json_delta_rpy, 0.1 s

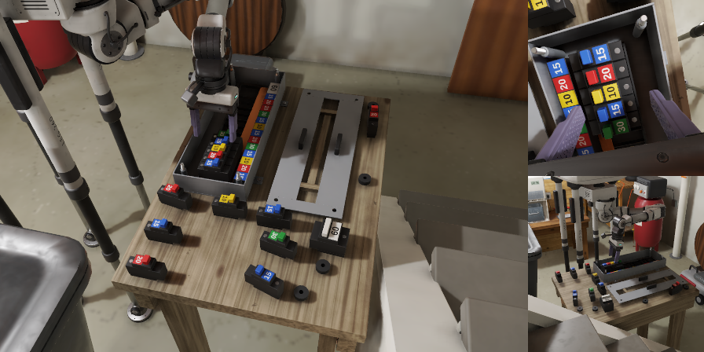R 512 -130 103, -3 -19 -98, -98 20 -1, 79. Base. Camera 711 -937 856, -7 67 -74, 100 7 -4

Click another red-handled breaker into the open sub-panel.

{"arm": {"position": {"x": -13.8, "y": -23.6, "z": 0.8}, "rotation": {"roll": 2.1, "pitch": -0.7, "yaw": -1.5}, "grip": 0.81}}
